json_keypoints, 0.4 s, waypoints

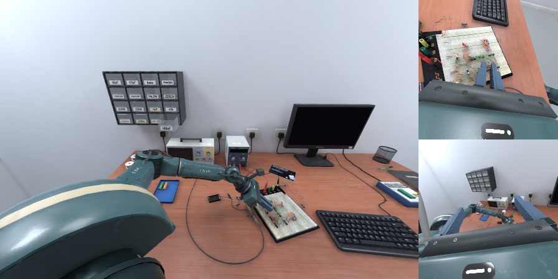R 318 -62 591, 25 97 -7, 97 -25 -1, 110. L 538 185 75, 41 -66 -62, -83 -55 4, 9. Camera 93 67 561, 62 65 -43, 72 -69 0
{"right": {"points": [288.3, -178.0, 599.5, 254.9, -45.9, 591.7, 380.8, -78.1, 590.6]}, "left": {"points": [488.7, 265.0, 149.4, 525.9, 177.2, 75.1, 550.2, 193.2, 74.0]}}

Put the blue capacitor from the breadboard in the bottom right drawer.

{"right": {"points": [288.4, -178.1, 599.4, 254.9, -46.0, 591.6, 380.9, -78.2, 590.5]}, "left": {"points": [548.1, 251.7, 184.3, 534.0, 187.1, 80.0, 586.8, 210.8, 74.4]}}
